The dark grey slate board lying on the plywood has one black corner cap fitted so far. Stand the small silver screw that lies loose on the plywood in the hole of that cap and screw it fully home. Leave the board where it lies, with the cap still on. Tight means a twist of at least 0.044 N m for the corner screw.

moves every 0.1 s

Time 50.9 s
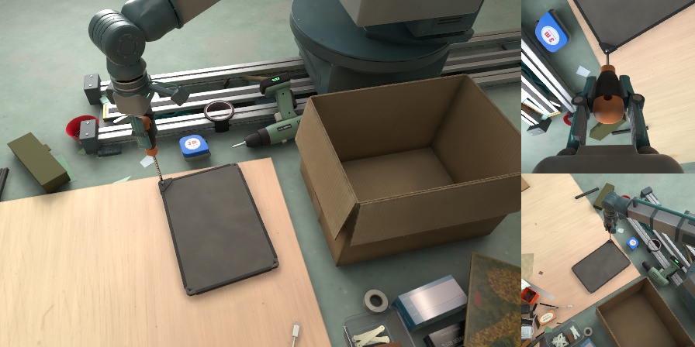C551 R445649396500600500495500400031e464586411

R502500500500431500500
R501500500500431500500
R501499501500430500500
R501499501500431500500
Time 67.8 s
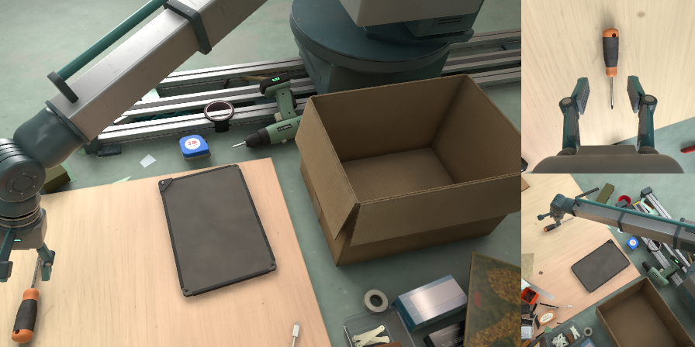C551 R401663326475594475406471484053e432604357

done
